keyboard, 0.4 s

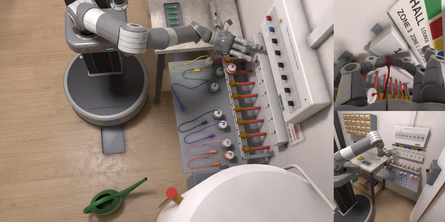R 475 1339 759, 97 20 -17, 4 -76 -65, 7, tips 0 -18 156, 30 94 177, 0 12 158, -30 95 177. Base. Camera 1597, 6 95 31, 100 -6 0

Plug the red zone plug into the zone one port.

> d5 x7
